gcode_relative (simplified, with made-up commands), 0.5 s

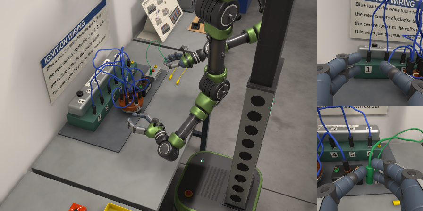R 386 -97 177, 93 -5 -36, -2 -100 10, 6, tips 0 -13 145, 12 10 147, -12 11 147. L 394 317 136, 98 -10 16, -10 -99 0, 28, tips 0 23 146, 12 -22 147, -12 -22 147. Base. Camera -206 1464 1420, 28 -68 -68, -93 -38 0

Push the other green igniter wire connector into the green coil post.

T1 G91 G1 X10.3 Y42.1 Z35.7 A-1.7 B-14.4 C-1.6 S0.0
T2 G91 G1 X0.2 Y-0.2 Z0.0 A0.0 B0.0 C0.0 S27.4
